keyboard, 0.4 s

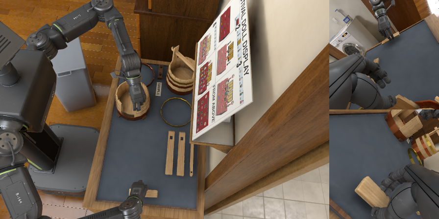R -33 1139 191, 19 98 1, 4 -2 100, 27, tips 12 19 104, 20 58 105, 5 59 105, -8 34 52, -18 33 47. L -67 1026 549, -2 100 -8, -34 7 94, 21, tips 13 -22 105, 20 -56 105, 5 -56 105, -8 -33 53, -18 -33 47. Base. Camera 1183, 6 89 46, 100 -6 0

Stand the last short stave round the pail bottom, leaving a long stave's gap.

R> a44 r29 w56 i8 q18 l14 x15 thumb 1 1 0 ring 0 0 -3 little 0 1 -3 L> a32 r24 s29 k10 e13 l1 x1 thumb 0 -1 0 ring 0 -1 3 little 1 0 1
